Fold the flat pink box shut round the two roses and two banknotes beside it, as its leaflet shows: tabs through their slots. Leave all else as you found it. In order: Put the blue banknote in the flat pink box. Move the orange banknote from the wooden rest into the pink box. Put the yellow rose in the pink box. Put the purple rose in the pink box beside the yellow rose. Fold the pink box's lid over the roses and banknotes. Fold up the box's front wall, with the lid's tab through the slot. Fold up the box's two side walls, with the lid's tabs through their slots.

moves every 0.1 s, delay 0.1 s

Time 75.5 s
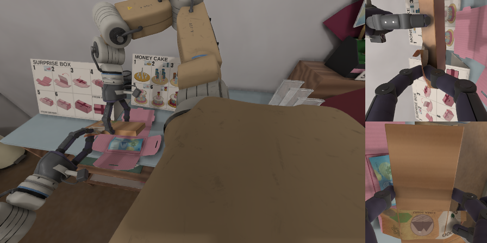C547 R446584323493591458487458410070t500453646i500539646e506507363 L428581311515509598499600491000t500502645i500492647e426565186 E420546

hold
hold
hold
Li500540472
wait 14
L502498497
L501497496
Rt500528496i500461488 L501496494
L501495493
Ri500459487 L501495493
L501495493
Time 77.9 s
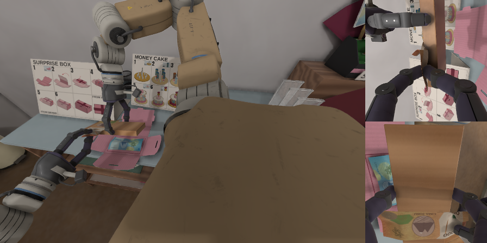C547 R446584323494590458488457410070t500454646i500540646e506507363 L427581310515509598499600491000t500503646i500492647e425564185 E420546

Rt500527495i500457486 L501494492
L501494492
L501494492
R501498499500500500500t500524496 L502499500
L502500501
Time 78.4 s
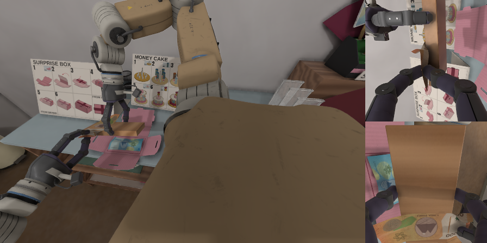C547 R446584322494590457490457410070t500457646i500543646e506507363 L427579308515509598499600491000t500503646i500492647e424564183 E420546

hold
R501498499500502499500
hold
hold
R501499499500501500500
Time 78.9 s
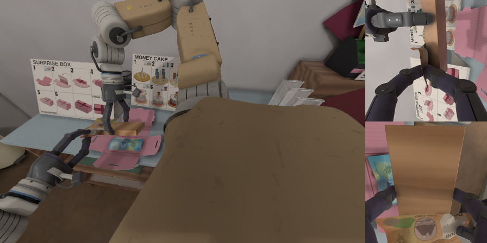C547 R446584323494590457489457410070t500454646i500541646e506507363 L427580309515509598499600491000t500503646i500492647e424564184 E420546

Ri500458487
L502497497
L501496495
Rt500525497i500459488 L500495494
L500494494
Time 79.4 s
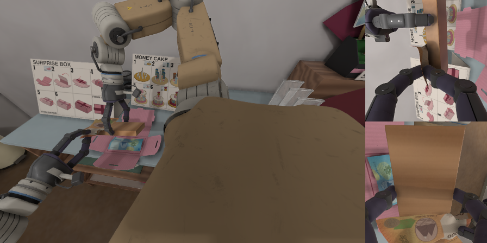C547 R446584322494590457489457411070t500455646i500541646e506507363 L427579308515509598499600491000t500503646i500492647e424564183 E420546

L500494494
R502498500 L500494494
Rt500525496i500457487 L499494494
R502499500 L499493493
Rt500525496i500456486 L498493493
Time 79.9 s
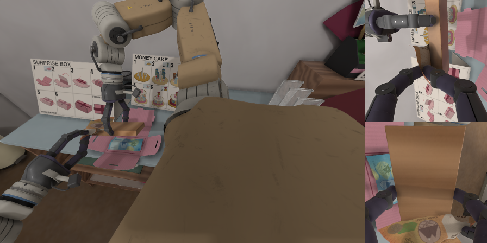C547 R446584322494590457490457410070t500455646i500542646e506507363 L427578307515509598499600491000t500502645i500492648e423563181 E420546

L499491493
L499493493
L500494493
L500494492
L500495494
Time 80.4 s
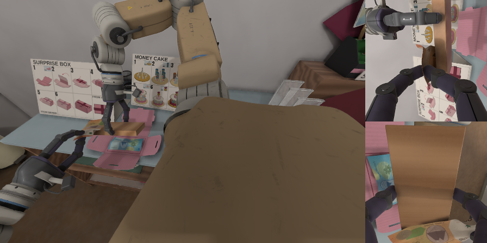C547 R446584322494590457489457410070t500454646i500541646e506507363 L427576304515509598499600491000t500503646i500492647e422562179 E420546

hold
L501498498
hold
hold
L500496491
L497494482
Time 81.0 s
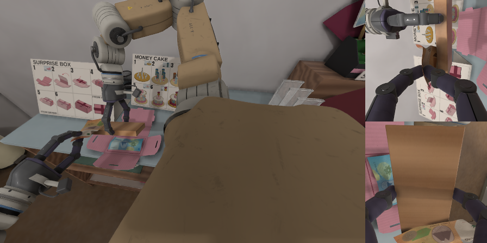C547 R446584322494590457488457411070t500454646i500541646e506507363 L426575303515509598499600491000t500503646i500492647e422562177 E420546

L494492473
R502498500 L493490468
R506498505 L493489465e495492468
R510498512 L493490464e496490468
R512498517 L493490465
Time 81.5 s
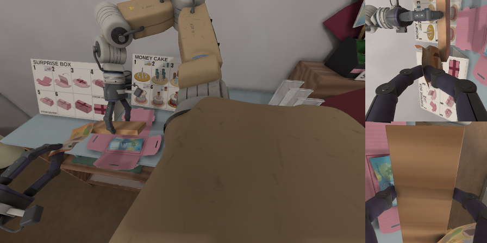C547 R447584324494590457488457411070t500454646i500541646e507508364 L423571288515509599499600491000t500503646i500492647e420560164 E420546

R512498520501499500500 L493490467
R511497527501498500500 L494492472
R510496536501497500500 L496494479
R510494543501497501500 L498496489
R511492546501497502500
